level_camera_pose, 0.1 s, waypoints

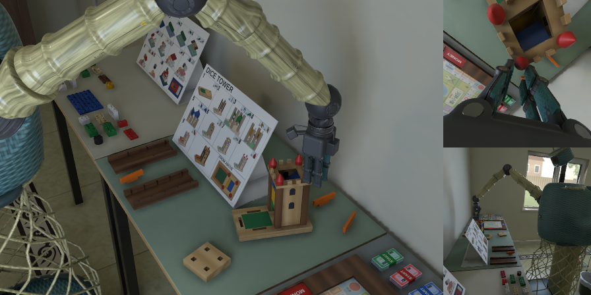R 231 931 1163, 0 100 1, 58 -1 82, 21. Base. Camera 1140, -1 58 81, 100 2 0
R558733541500600501558499582021 B500500500

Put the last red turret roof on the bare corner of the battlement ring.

R558733541500600500557500582000
